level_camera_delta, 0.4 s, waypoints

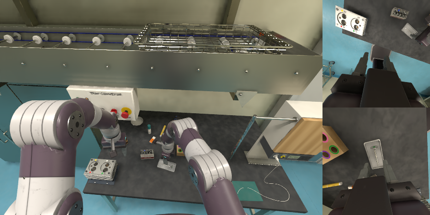R 37 866 481, 0 100 -1, -35 -1 -94, 40. L -201 613 374, 0 100 1, 100 0 9, 46. Base. Camera 959, 0 66 75, 100 0 0

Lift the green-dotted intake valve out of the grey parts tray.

R500518500500500500474 L500500500 B500500500
